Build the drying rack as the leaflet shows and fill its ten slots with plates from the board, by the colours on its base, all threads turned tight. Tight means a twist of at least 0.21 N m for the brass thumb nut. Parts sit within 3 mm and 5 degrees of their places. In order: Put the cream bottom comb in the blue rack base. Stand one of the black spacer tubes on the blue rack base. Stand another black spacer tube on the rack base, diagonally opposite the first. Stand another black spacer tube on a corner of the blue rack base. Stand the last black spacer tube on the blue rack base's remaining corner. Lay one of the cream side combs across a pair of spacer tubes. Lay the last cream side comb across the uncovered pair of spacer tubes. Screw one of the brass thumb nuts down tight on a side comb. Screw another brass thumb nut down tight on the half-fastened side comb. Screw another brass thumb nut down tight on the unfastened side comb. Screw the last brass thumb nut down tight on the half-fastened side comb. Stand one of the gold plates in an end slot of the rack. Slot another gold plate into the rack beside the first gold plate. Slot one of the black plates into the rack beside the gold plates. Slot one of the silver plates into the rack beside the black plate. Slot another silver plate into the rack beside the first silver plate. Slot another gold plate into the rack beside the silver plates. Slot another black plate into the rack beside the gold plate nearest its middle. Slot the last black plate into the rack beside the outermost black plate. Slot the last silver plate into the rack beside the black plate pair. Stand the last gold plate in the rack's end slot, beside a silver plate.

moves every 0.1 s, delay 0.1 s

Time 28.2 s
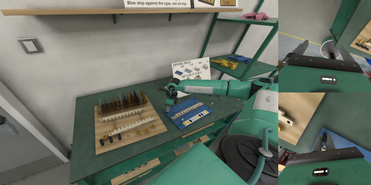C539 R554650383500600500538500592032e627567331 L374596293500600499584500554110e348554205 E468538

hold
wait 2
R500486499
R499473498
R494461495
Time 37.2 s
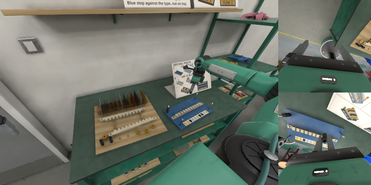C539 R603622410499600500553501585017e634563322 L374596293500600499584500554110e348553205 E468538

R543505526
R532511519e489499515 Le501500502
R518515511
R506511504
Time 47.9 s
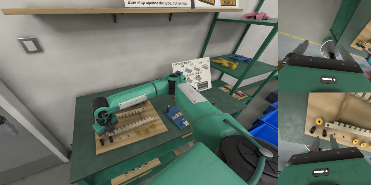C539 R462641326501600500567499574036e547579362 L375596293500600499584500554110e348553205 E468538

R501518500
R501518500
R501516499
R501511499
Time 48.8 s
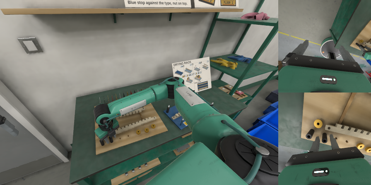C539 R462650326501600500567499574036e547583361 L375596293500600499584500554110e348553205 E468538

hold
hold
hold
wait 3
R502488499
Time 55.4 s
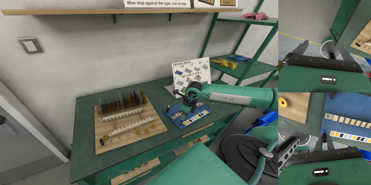C539 R570640355501600499563500577016e644561305 L374596293500600499584500554110e348553206 E468538

R500526499
R500520499
R500513499
R500506499
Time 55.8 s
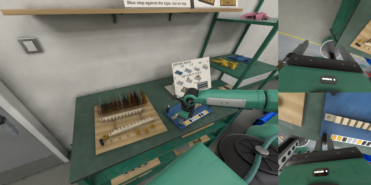C539 R570649355501600499563500578016e643561307 L374596293500600499584500554110e348553206 E468538

hold
hold
R500500499500500500516
hold
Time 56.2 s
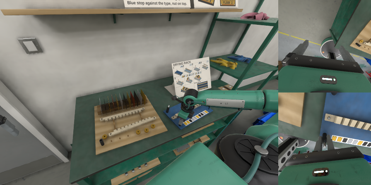C539 R570650355501600499563500578017e643561308 L374596293500600499584500554110e348553206 E468538

hold
hold
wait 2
R500488499
R499475499
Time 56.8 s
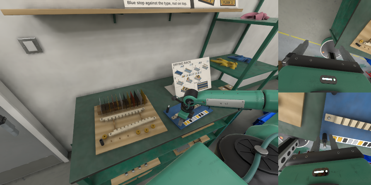C539 R570648355501600499563500577032e643561307 L374596293500600499584500554110e348553206 E468538

R494463497e503502494
R487459494500500500504e500505500
R473467491500501500500
R458479489
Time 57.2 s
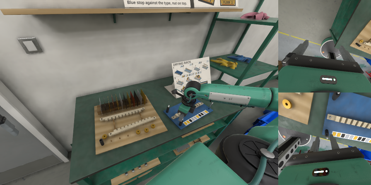C539 R564633354500600500564500577036e643562307 L374595293500600499584500554110e348553206 E468538

R450491487500502499500
R448497486500502500500
R448499484500502500500
R449499484500502500500
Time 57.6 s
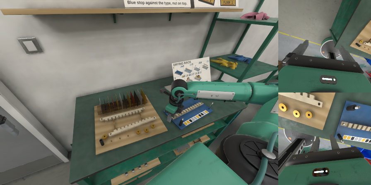C539 R543631348501600500566500575036e632564325 L374596293500600499584500554110e348553206 E468538

R449499485500502500500
R449499486500502501500e454505544
R449499486500503501500
R448498485
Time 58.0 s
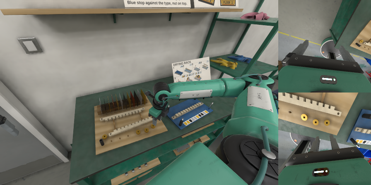C539 R524631343501600500568500574036e619567338 L374596293500600499584500554110e348553205 E468538

R448499485500502500500
R448499485500502500500
R449499485500502501500e441505527
R449499485500502501500e441503523
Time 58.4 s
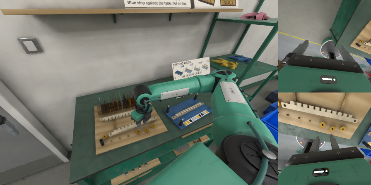C539 R500631336501600500570500571036e590570356 L375596293500600499584500554110e348553205 E468538

R449499486500502501500e441502519
R449499486500502500500e440504515
R449499486500502500500
R449500486501502501500
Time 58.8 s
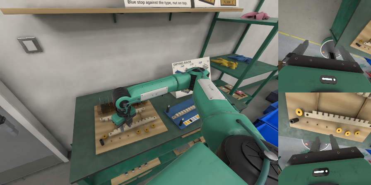C539 R478631330501600499573499569036e565571362 L375596293500600499584500554110e348553205 E468538

R449502486501502501500
R449503486500502501500
R451508486500502501500
R457513488500502501500
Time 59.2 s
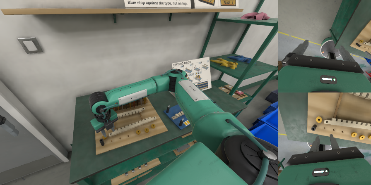C539 R460632325501600500574499567036e547573363 L375596293500600499584500554110e349553205 E468538

R473518492
R489519497
R500513499
R502504500
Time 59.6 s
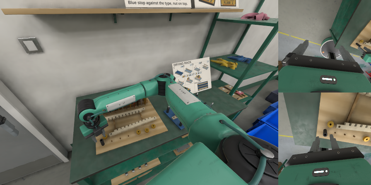C539 R450640322501600500575500566036e534579360 L375596293500600499584500554110e349553205 E468538

hold
R501499500
hold
hold
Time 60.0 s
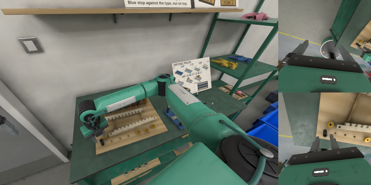C539 R450640322500600500575500566036e534579360 L375596293500600499584500554110e349553205 E468538

R502499500
R503499500
hold
hold
hold
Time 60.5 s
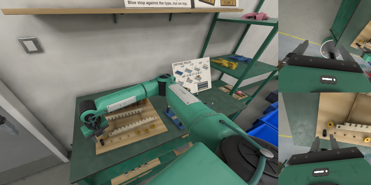C539 R450640322500600500575500566036e535579360 L375596293500600499584500554110e349553205 E468538

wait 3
R501506500e499500500
R501514500
R501518500
R501518500
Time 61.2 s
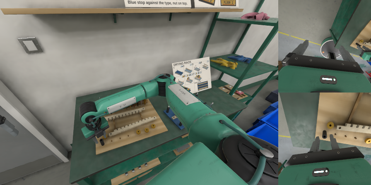C539 R450645322500600500575500566036e535580360 L375595293500600499584500554110e349553205 E468538

R501515500
R502511499
R501506499
hold
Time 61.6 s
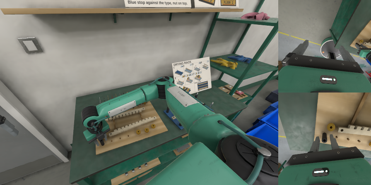C539 R450650322500600500575500566036e535582360 L375595293500600499584500554110e349553205 E468538

hold
R501499500500500500472
hold
hold
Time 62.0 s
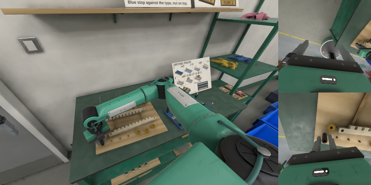C539 R450650322500600500575500566017e535583360 L375595293500600499584500554110e349553205 E468538

hold
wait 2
R502487500
R506475501
R521471507
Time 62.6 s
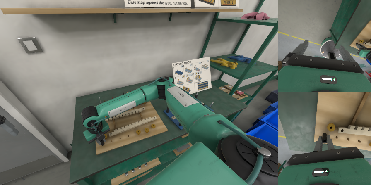C539 R450647322500600500575500566016e535580360 L375595293500600499584500554110e349553205 E468538

R538475512
R549481517500501500500
R553487518
R553492518e556490499
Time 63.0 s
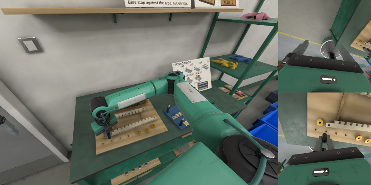C539 R465638328500600500576500565016e555575363 L375595293500600499584500554110e348553205 E468538

R553493518e557490495
R553493518e558492491
R553494518e558493487
R553494519e558493483
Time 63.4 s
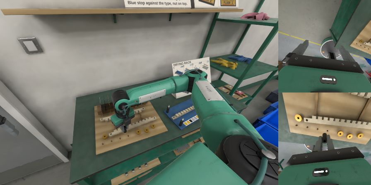C539 R487635336500600500576500565016e580572359 L375596293500600499584500554110e348553205 E468538

R553494518e557492479
R553495518e555491476
R553494518
R552494518
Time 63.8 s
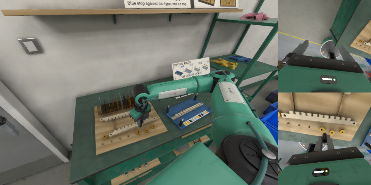C539 R509633344500600500576500565016e604568349 L374595293500600499584500554110e348553205 E468538

R552493518
R552495518
R552494518500501500500
R552494518
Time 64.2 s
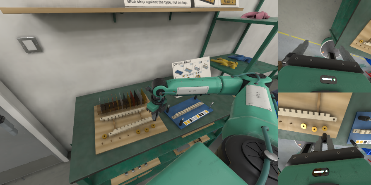C539 R530630352500600500576500565016e624565334 L374595293500600499584500554110e348553205 E468538

R552494518
R552494518
R551494518
R552494519
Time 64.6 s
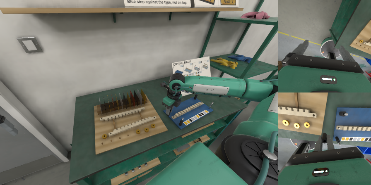C539 R549628359500600500576501565016e634564321 L374595293500600499584500554110e348553206 E468538

R552494518
R552494518
R552494518501501499500
R552494518
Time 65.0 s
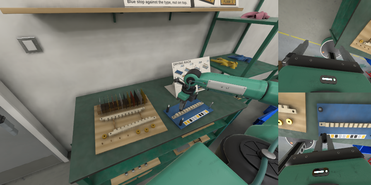C539 R574626369500600500576501564016e644561305 L374595293500600499584500554110e348553206 E468538

R552494518e508500482
R552494518e506501486
R551494518e504502490
R552494518e503500492
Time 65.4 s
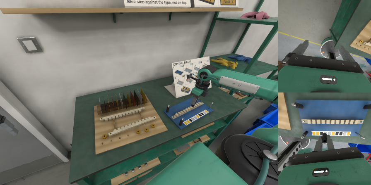C539 R595624377500600500577500564016e647561298 L374595293500600499584500554110e348553206 E468538

R552494518e502501494
R552495518
R552497518
R551500518
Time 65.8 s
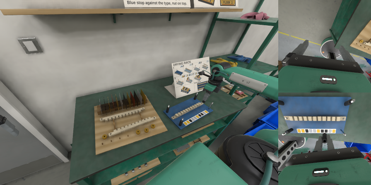C539 R617623385500600500577500564016e647561296 L374595293500600499584500554110e348553206 E468538

R548503517
R535509512
R519514507501501500500
R507512503
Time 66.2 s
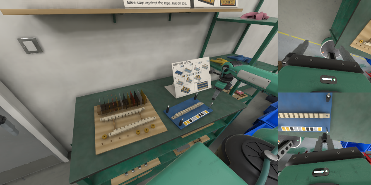C539 R634626391500600500577500564016e646561299 L374595293500600499584500554110e348553205 E468538

R502507500e500504502
hold
hold
R499499499
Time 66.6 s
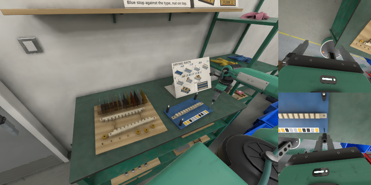C539 R636629392500600501577500563016e646562299 L374595293500600499584500554110e348553206 E468538

hold
hold
hold
R499498498
R498497498
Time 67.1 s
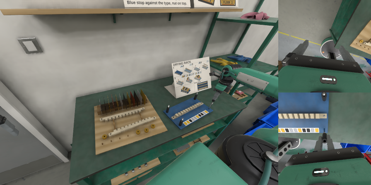C539 R636629392500600500577500563016e646562299 L374596293500600499584500554110e348553206 E468538

hold
hold
R499499499
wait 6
R500500498
R500501498499500499500
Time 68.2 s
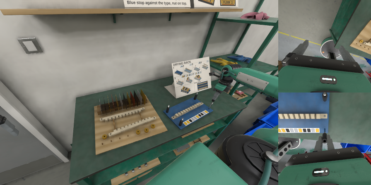C539 R635629392500600500577500563016e646562299 L374595293500600499584500554110e348553206 E468538

R501502497
R500502498
R500502498
R500502498
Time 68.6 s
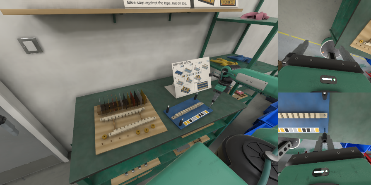C539 R635630391501600499577500563016e646562299 L374596293500600499584500554110e348553206 E468538

R500502498
R500503499
R500505499
R500507499
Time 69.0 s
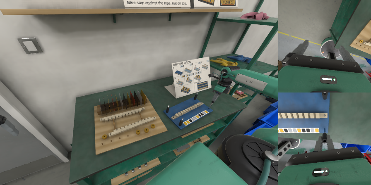C539 R635632391501600499577500563016e646562300 L374595293500600499584500554110e348553206 E468538

R500508499
R500508499
R500506498
R499503498
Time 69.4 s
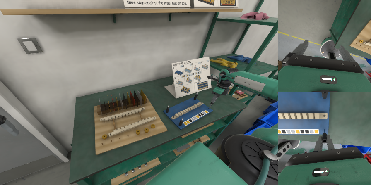C539 R635636391501600499577500563016e646561300 L374595293500600499584500554110e348553206 E468538

hold
hold
hold
R500508499
R500518499
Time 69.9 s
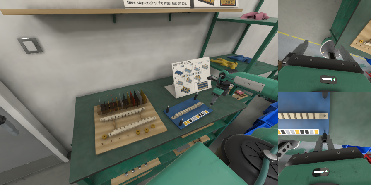C539 R635636391501600499577500563016e646561300 L374595293500600499584500554110e348553206 E468538

R500525499
R500526499
R500520499
R500513498
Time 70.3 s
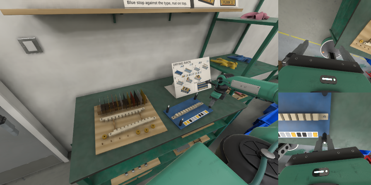C539 R635646391501600499577500563016e645561303 L374595293500600499584500554110e348553205 E468538

hold
hold
R500500499
hold
R500500499500500500516
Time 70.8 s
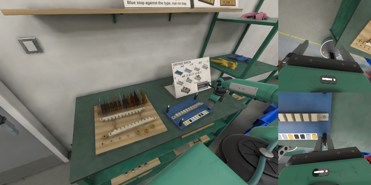C539 R636649391501600500577500563016e644561304 L374596293500600499584500554110e348553206 E468538

hold
hold
R499498499
hold
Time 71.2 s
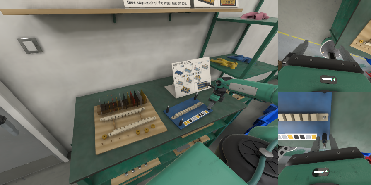C539 R636650391501600499577500563032e644561304 L374595293500600499584500554110e348553205 E468538

hold
hold
R500487499
R499474499e504502492
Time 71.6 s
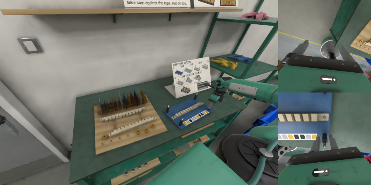C539 R635648391501600499577500563032e644561304 L374595293500600499584500554110e348553205 E468538

R493461497500498500500
R485458494500496500507
R470467490500492500500
R457480487500489500500
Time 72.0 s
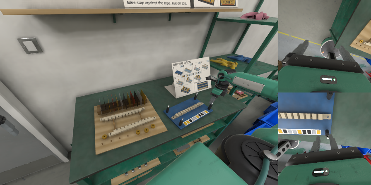C539 R629633389501600500574499568039e646561299 L374595293500600499584500554110e348553206 E468538

R449491486500487500500
R447497485500486500500e499503505
R446499484500486500500e497504508
R446498484500486501500e496503511
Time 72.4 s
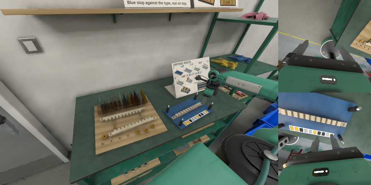C539 R608632384501600500559499581039e646562299 L374596293500600499584500554110e348553206 E468538

R448499484499486501500
R447499485499486500500
R447499485500486500500
R447499484500486501500
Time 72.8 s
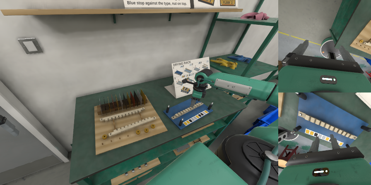C539 R586632378501600500541500591039e643562306 L374596293500600499584500554110e348553206 E468538

R447499484500486501500
R447498485500486500500
R448499485500486500500
R447499485500486501500
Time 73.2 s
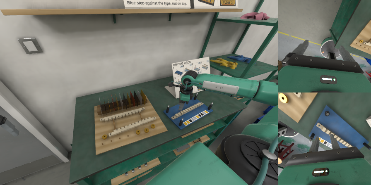C539 R566632372501600500525500597039e640563313 L374596293500600499584500554110e348553206 E468538

R447499485500487501500
R447499485500486500500
R447499485500486500500
R447499484500486500500e466503538
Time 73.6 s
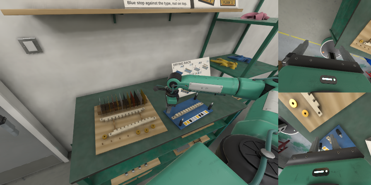C539 R542632366501600500502500600039e627565330 L374596293500600499584500554110e348553205 E468538

R448499484500487500500
R448498485500486501500
R448500485499486501500
R447502485500486500500
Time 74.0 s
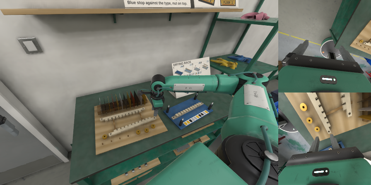C539 R520632359500600500482500598039e611567345 L374596293500600499584500554110e348553205 E468538

R448505485500487500500e450503531
R449508486500487501500
R454515488500488501500
R461523488500489500500
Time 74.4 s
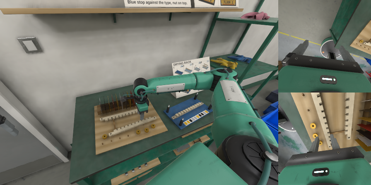C539 R499635354501600500464500593039e592569356 L375595293500600499584500554110e348553205 E468538

R476527492500493500500
R491523497
R500514499
hold
